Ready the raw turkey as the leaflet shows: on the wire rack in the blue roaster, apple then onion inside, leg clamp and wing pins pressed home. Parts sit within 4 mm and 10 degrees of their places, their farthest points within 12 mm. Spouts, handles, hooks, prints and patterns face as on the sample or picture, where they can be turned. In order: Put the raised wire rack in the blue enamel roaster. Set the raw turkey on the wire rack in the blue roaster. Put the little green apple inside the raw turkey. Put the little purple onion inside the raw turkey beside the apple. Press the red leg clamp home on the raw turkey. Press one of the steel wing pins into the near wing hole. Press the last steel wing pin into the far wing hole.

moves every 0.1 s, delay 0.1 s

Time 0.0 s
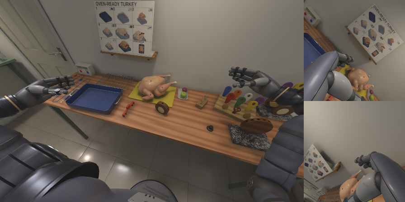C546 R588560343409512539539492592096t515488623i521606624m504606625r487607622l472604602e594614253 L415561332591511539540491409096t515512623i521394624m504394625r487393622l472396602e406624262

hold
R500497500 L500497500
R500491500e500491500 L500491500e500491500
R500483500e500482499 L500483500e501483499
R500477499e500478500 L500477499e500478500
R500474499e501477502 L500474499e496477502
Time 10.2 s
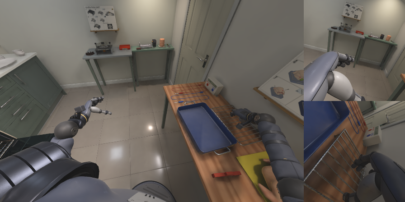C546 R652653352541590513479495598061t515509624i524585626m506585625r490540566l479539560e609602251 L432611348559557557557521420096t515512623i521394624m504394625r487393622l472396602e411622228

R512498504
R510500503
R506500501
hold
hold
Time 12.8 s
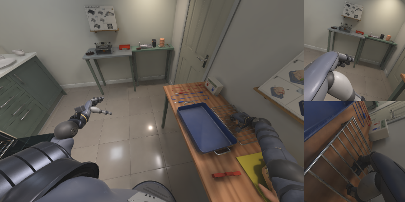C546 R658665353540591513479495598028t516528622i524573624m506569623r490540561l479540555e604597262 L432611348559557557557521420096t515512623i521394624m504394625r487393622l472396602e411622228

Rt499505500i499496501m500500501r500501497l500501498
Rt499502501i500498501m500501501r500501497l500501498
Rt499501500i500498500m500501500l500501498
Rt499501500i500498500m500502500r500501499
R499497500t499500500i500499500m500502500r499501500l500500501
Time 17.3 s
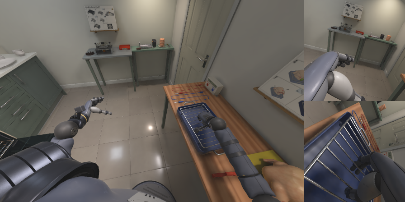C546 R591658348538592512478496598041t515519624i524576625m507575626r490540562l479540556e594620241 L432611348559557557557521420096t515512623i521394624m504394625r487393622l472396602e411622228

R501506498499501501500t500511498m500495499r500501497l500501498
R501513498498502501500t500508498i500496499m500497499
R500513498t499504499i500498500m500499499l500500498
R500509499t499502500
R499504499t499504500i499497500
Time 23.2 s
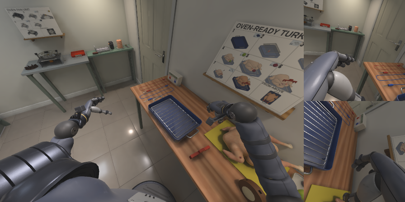C546 R587615333537592509481498598062t515508624i524586626m507585625r490541566l479539559e603612244 L432611349559557557556521420096t515512623i521394624m504394625r487393622l472396602e410622228

B505500430
B505500436
B504500444
B504500454
R499499500 L499500499 B503500465
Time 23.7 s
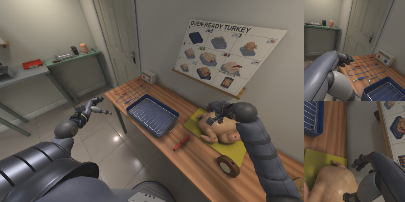C546 R587615333537592509481498598062t515508624i524586626m507585625r490541566l479539559e603612244 L432611349559557557556521420096t515512623i521394624m504394625r487393622l472396602e410622228

B502500477
R498500501 B501500489
R498500501 L498500499500499500500
hold
hold
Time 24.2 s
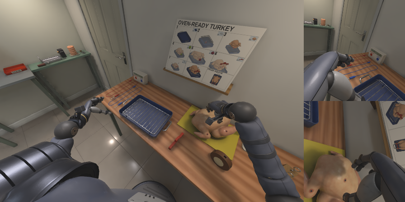C546 R586615333537592509481498598062t515508624i524586626m507585625r490541566l479539559e603612244 L432611348559557557557521420096t515512623i521394624m504394625r487393622l472396602e411622228

hold
hold
Rt509504501i500505499m500502500
Rt536523497i501519497m500515501r500498509l500499503
Rt554548483i502538488m499538497r497512539l499501519
Rt546568465i503547477m498557483r492558553l491529543
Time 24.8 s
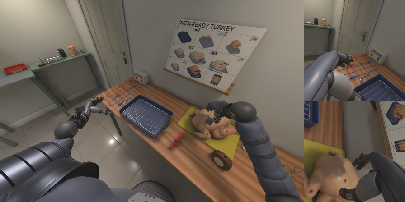C546 R586615333537592509481498598061t549527622i525605623m506601627r490539579l479538565e602612244 L432611348559557557557521420096t515512623i521394624m504394625r487393622l472396602e411622228

Rt511574454i502538475m498546481r491601524l482572532
Rt487555462i501521483m499530481l483578509
Rt491524481i500508492m499511490r500548481l486553487
Rt494505498i498496504m499501499l496518488
Rt499489509i492471522m499474515r502488508l499500500
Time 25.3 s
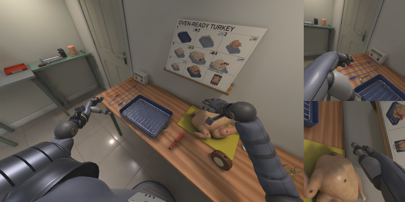C546 R586615333537592509481498598031t564600575i526642599m504650605r482639603l459617591e602612244 L431611348559557557557521420096t515512623i521394624m504394625r487393622l472396602e411622228

Rt489477514i490438530m500422515r503444517l503477512
Rt478464511i494417520m502400479r506409490l513436504
Rt466457498i498435506m502425456r506419457l517426473
Rt471465491i500465497m502467458r505456451l513447460
Rt483479493l507484466
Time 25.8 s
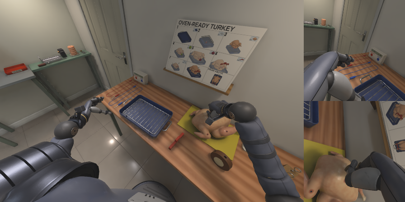C546 R586615333537592509481498598000t530554585i517553626m506545582r490541578l475539575e602612244 L431611348559557557557521420096t515512623i521394624m504394625r487393622l472396602e411622228

Rt493491497m500498493l503499486
Rt496496499i500496499r500500494l501500494
Ri500496499m500500497 Lt500502500i500497499m500499500
Ri501496499l500500499 Lt500508496i500490495m500494497r500497499l500499499
Lt500516491i500483489m500487492r500492495l499494496
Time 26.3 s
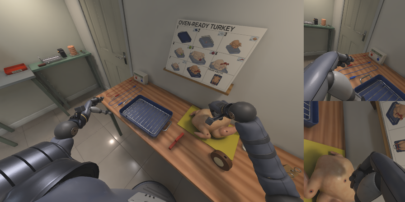C546 R586615333537592509481498598000t521544581i517548625m506543575r490540566l478538560e602612244 L431611348559557557557521420096t515515622i521391623m504392625r487393621l472396602e411622228

Lt503520487i500480485m500480486r500482488l498487490
Lt500516487i500485487m500485488r500480485l498483486
Lt501510491r500486489l498485485
Lt498504495i500496496m500494495r500493494l499491490
Lr500497497l499495494
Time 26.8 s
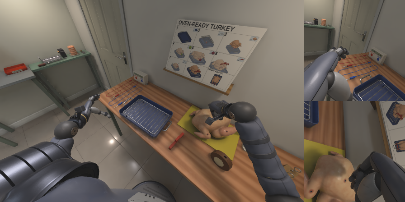C546 R586615333537592509481498598000t521544581i518547624m506543575r490540566l477539560e602612244 L431611348559557557557521420096t516536607i521371608m504373610r487371606l470378587e411622228

Li500499499
R510499499503501501500 L507497504498503499500
R524498498507503503500 L518494511494506497500
R538498498511505505500 L529492517490508496500
R548499498514507506500 L538491520488510495500
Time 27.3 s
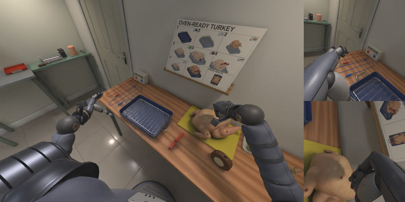C546 R596615333534593517485487598000t521544581i518547624m506543575r490540566l477539560e606613237 L439609352565559547551512415096t515536606i521370607m504370608r487369604l469376584e406623239

R552504498515507508500 L545492519486509495500l500499499
R552508499515507509500 L548495516483507495500
R551515500514506510500 L550499513483504495500
R549521500514505510500 L551503512483502496500
R546526499513505510500 L552507510483500496500
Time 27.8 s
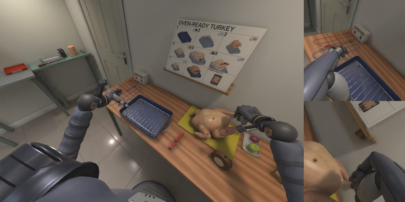C546 R624621333521590539502460592000t521544581i518547624m506543575r490540566l477539560e608615218 L466607360575563521541480411096t515536606i521370607m504370608r487369604l469375583e408623273

R541531499513505511500 L552511508484497496500
R533529499511504510500 L551514507486495496500
R524524499508504507500 L549516507488494495500
R513515499505503504500 L542515506490495496500
R503506500 L532513505493496497500
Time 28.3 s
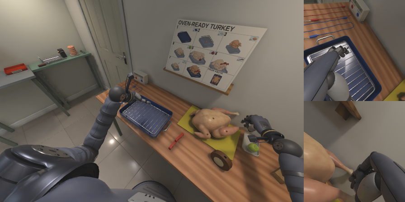C546 R639634333510584553516446583000t521544581i518547624m506543575r490540566l477539560e607615212 L493615363579561511545455423096t515536606i521370607m504370608r487369604l469375583e428626289

L518508503496497498500
hold
hold
R500499500
hold
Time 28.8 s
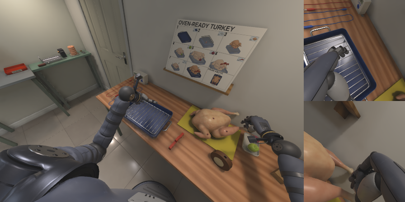C546 R639634333510584553516446583000t521544581i518547624m506543575r490540566l477539560e608615213 L498617364580560511547451426096t515536606i521370607m504370608r487369604l469375583e433627290

R500508499
R500520498
R500524497
R499522494
R497514488
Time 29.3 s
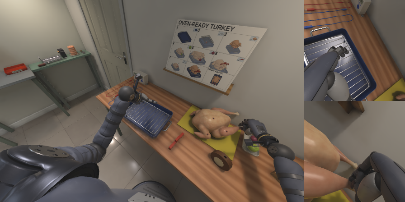C546 R639643332510584553516446583000t521544581i518548625m506543575r490540566l477539560e607616211 L498617364580560511547451426096t515536606i521370607m504370608r487369604l469375583e433627289

R493505483
R489503477i500498499e492504477
R486502472i500494498e489505472 L501499499
R484502472i500492498e488504472
R484501476i502488496e488503476
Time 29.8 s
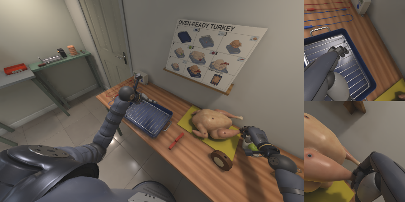C546 R633644320511584553516446582000t521544581i516556627m506543575r490540566l477539560e602618198 L498617364580560511546451426096t515536606i521370607m504370608r487369604l469375583e433627290

R487500483i502488497
R491498490i501491497
R496493497i501494498
R500486503 L500500500
R501479504i500497499
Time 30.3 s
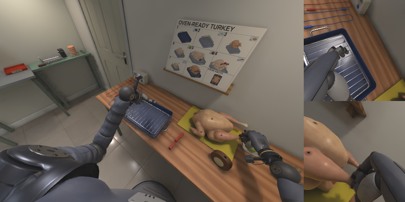C546 R630641316510584553516446583000t521544581i518544623m506543575r490540566l477539560e600619195 L498617364580560511546451426096t515536606i521370607m504370608r487369604l469375583e433627290

R501475502i500502501
R500481501
R500492501i500502501
Ri499502501
hold
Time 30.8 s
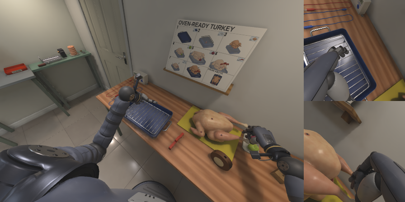C546 R630634317510584553516446583000t521544581i517547624m506543575r490540566l477539560e601618196 L498617364580560511546451426096t515536606i521370607m504370608r487369604l469375583e433627290

R500500499
R495495494
R490488488
R487486485
R487487486
R492491491
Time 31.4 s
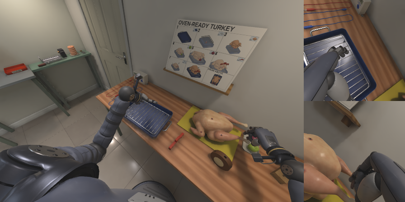C546 R626629312510584553516446583000t521544581i517547624m506543575r490540566l477539560e599618190 L498617364580560511546451426096t515536606i521370607m504370608r487369604l469375583e433627290

R497497497
R500500500
hold
hold
hold
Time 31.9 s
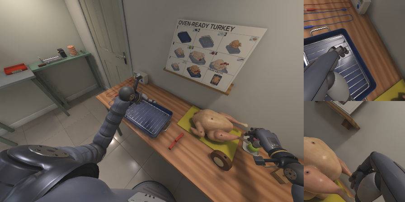C546 R624627310510584553516446583000t521544581i517547624m506543575r490540566l477539560e598618189 L498617364580560511547451426096t515536606i521370607m504370608r487369604l469375583e433627289

Ri500502501
Rt499500511i499513503m500500506
Rt498490531i500532505m499505525
Rt495465542i501547501m499530544l501500500
Rt495448531i505541498m501552542
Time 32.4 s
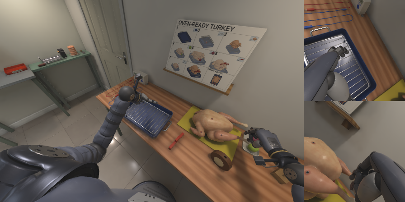C546 R625627310510584553516446583000t520541601i517567629m504544591r490540566l478539560e598618189 L498617364580560511546451426096t515536606i521370607m504370608r487369604l469375583e433627290

Rt497455514i505528496m503551527
Rt499474500i504516496m500533507
Rt500489498i503511497m500518500
hold
Rm500506500
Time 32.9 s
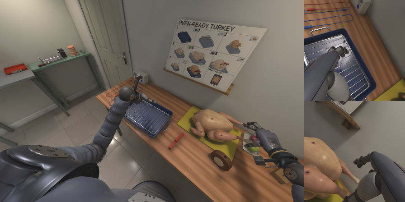C546 R625627310510584553516446583096t516489623i523603625m506603625r490540566l478539560e598618190 L498617364580560511546451426096t515536606i521370607m504370608r487369604l469375583e433627290

hold
hold
R504498498499499505500t500510501i500494501m500494500 L513502500498503496500
R508495496497499510500t500517501i500488501m500488500 L528504499496506492500
R512494495496500514500i500487501m500488500 L542506499494508490500
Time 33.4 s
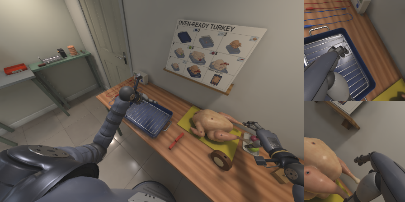C546 R626627310505585552518448583095t516493624i523602625m506603625r490540566l478539560e602615189 L503618364582556507542448426096t515536606i521370607m504370608r487369604l469375583e437627290

R514494495495501516500t499506500i500489500m500488500 L549506498491510490500e527498510
R513494496493501517500t499503500i500496500m500495500 L552505497488510491500e523492518
R510493497492502517500i500496500m500495500e514490510 L553504497486508492500e515486526
R508493499492503516500 L553504497484506494500e513481531
R506495500491504516500 L552504496483504497500e515478532
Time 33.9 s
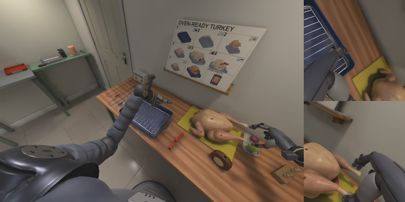C546 R631623307479588542534466588069t515505624i523589626m506590625r490540566l478539560e610609193 L531620361590540482519427434096t515536606i521370607m504370608r487369604l469375583e448622301

R506497501490504516500 L552503494482501498500e519476531
R506497502491505515500 L552503493482498499500e522475527
R503497503491506514500 L552503491483496500500e525475523
R502497504490506514500 L549503491485494500500e529479516
R501497505489506514500 L539503492488494501500e529487506
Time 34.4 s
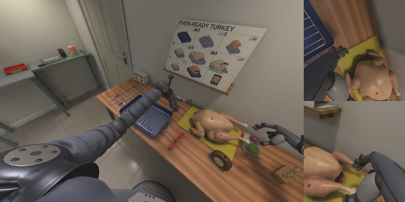C546 R632621308457585530548494587068t515505624i523588626m506588625r490540566l478539560e617604201 L560621357591530472518409462096t515536606i521370607m504370608r487369604l469375583e461609314

R501498506490506514500 L529503493491495501500
R500499506490507513500 L515502496
R499499506489507513500 L504500499499499500500
R499499507489508513500
R499499508490508512500
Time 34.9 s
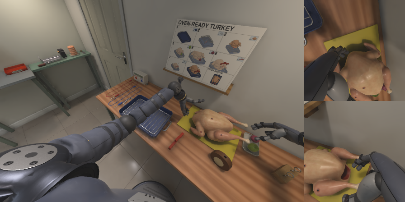C546 R632620311438576520557526578068t515505624i523588626m506588625r490540566l478539560e620601211 L570622355593527474520406473096t515536606i521370607m504370608r487369604l469375583e468607314

R499500508490508512500
R499501508489508512500
R499501508489508512500
R498501508489509512500
R498501509489509512500
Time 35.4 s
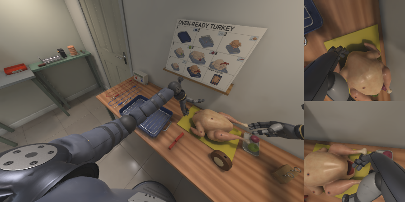C546 R631620315424563517558554561068t515505624i523588626m506588625r490540566l478539560e621599222 L570622355593527474520406473096t515536606i521370607m504370608r487369604l469375583e468607314

R499501509489509512500
R499502508489509512500
R499503508489509511500
R500502509489509511500
R499502509489509511500
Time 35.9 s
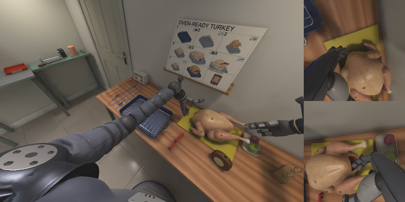C546 R630621320414548519552578536068t515505624i523588626m506588625r490540566l478539560e621597234 L570622355593527474520406473096t515536606i521370607m504370608r487369604l469375583e468607314

R500502508489509511500
R500502508489508510500
R500502506491507508500
R500501505494505506500
R501500502497503503500
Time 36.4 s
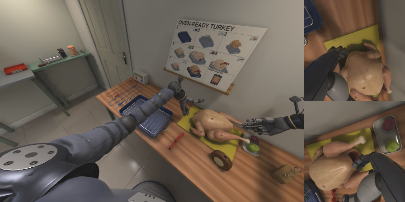C546 R630621324410535525539591513068t515505624i523588626m506588625r490540566l478539560e619593243 L570622355593527474520406473096t515536606i521370607m504370608r487369604l469375583e468607314

R500500500
hold
hold
R498514502 L505510501
R496528504 L510522502
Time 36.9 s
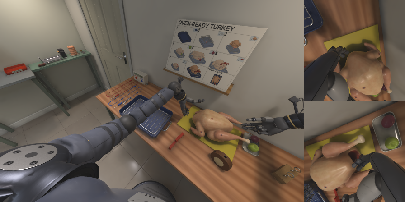C546 R630624325410534526538592511068t515505624i523588626m506588625r490540566l478539560e619594243 L571624355593527474520406473096t515536606i521370607m504370608r487369604l469375583e469607314

R495536506 L513529502
R495536506499500500500 L514530503
R490528506498501500500 L514526501
R487517506497502500500 L512519499e508496500
R484509507497502501500 L511514497e504493504
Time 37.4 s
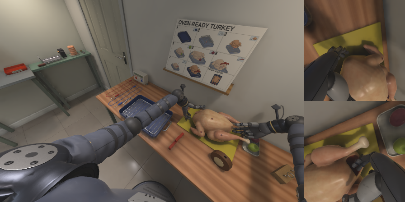C546 R625640328410534526537592508068t515505624i523588626m506588625r490540566l478539560e614598246 L579638355593527474520406473096t515536606i521370607m504370608r487369604l469375583e475606311

R483504507496501501500 L510512497e505493504
R483503507495501501500 L511511496e506493503
R485502507496502501500 L510509496e506493503
R491500504 L506505497e503496501
R497500501499500500500
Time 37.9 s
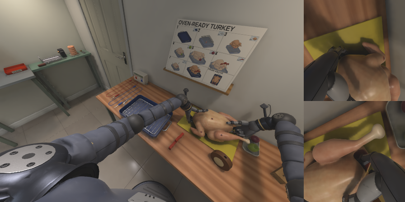C546 R617642332410534526536593501068t515505624i523588626m506588625r490540566l478539560e611600249 L584644353593527474520406473096t515536606i521370607m504370608r487369604l469375583e478603313

hold
hold
Rt500505500i500497500m500496500 Lt500497504i500504504m500504504r500504504l501504505
Ri500496500m500495500 Lt500496505i500505505m500505505r500505505l502504505
Rt500505500i500496500m500495500 Lm500505504l502504505
Rt501500500i500496500m500495500 Lt500497503i500506505m500500499r500505504l502505505
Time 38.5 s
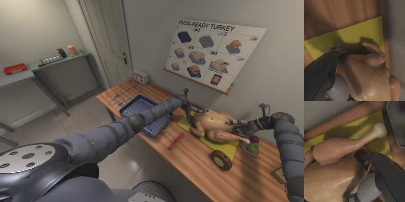C546 R617642332410534525536593501063t515507624i523585626m506585625r490540566l478539560e612600249 L584644354593528474521406473096t515533610i521374610m504371611r487373608l470378588e478603313

Ri501500500m500495500 Lt500497502i500502501r500505504l501505505
Ri500501500m500495500 Lt500497502i500501500r500505504l501505504
R500500499m500495500 L502499499t500497502r500501500l500504504
Rm500495500 Lt500497502r500500499l500504503
Rt500502500m500499500 Lt500497502l500503503
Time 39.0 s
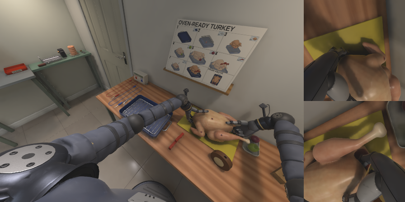C546 R618642332410534525536593501060t515506624i523585626m506578626r490540566l478539560e612600249 L584644354593528474521406473096t515529613i521374611m504371609r487376611l472385594e479603313

Rt500516499i500493499m500494498r500500499l501501499 Ll500504504
Rt501530496i499486499m500488496r500500497l501500497 Lt500498501r501500500l500505504
Rt503540492i499482498m499482494l501501497 Lt500501499l500495496
R500500500i499487499m499482494r500500497 Lt500496502i500505503m500503501r500501500l500492493
Rt503540490i500487498m499477493r500500497l501501497 L500499500t501485506i499510505m500506502r500502501
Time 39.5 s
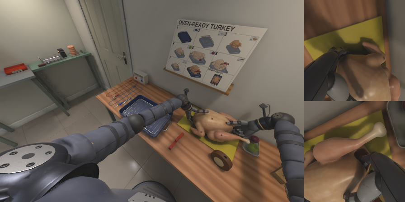C546 R618641332409534525535594501049t515512624i523576625m507577625r490540563l479539557e612600249 L584644353593528474521406473096t515527615i521374610m504371609r488375610l472387596e479603313

Ri500487498 L499499500t501473510i499516508m500509504r500504502
Rr500500497 Lt501473508i499516507
R498499500500500499500t504539489r500501497l500500498 Lt501478505i499517507m500508504l500501501
Lt501485502m500507503r500502501
R498498500m498478492r500501497l500500498 L502495498i500516506m500508503
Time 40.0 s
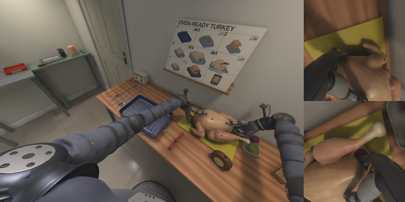C546 R618642332409533526535594501048t515512624i523575625m508576625r490540559l479540554e611600249 L583645354593528474521406473096t516501624i521379614m504376612r488379611l472383592e478603312

R498494500 L502492498i500516507l500501501
R498490500 L502487498t500488501i500518507m501509504l500501501e497495505
R498485500t504537490m497476492r499501499l500501499 L502482498t500487501m501510504r500502501l500502501e496492508
R498480499 L501477498i500520508m501512505l500502501e496491508
R497472499i500484498m498473491r500501499l500501499 L501470497l500501501e497490508
